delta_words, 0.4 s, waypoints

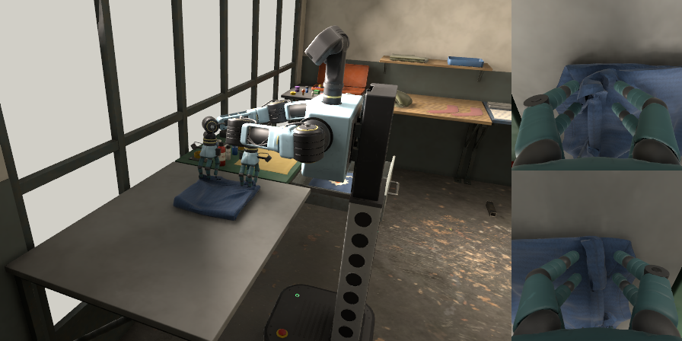R -191 724 1595, -4 99 -11, 36 12 92, 46, tips 19 -31 131, 19 31 131, -19 32 131, -19 -31 131. L -11 724 1525, -4 99 -12, -32 -13 -94, 47, tips 18 31 131, 19 -32 131, -19 -31 131, -19 31 131. Base. Camera 1512, 1 40 91, 100 -3 0

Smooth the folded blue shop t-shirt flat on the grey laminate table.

R right 4 away 11 tipaway 2 tipright 1 open 10t500495500i500505500m500505500r500495500 L right 5 down 1 away 11 tipaway 2 tipright 1 open 10t500505500i500495500m500495500r500505500 B500500500
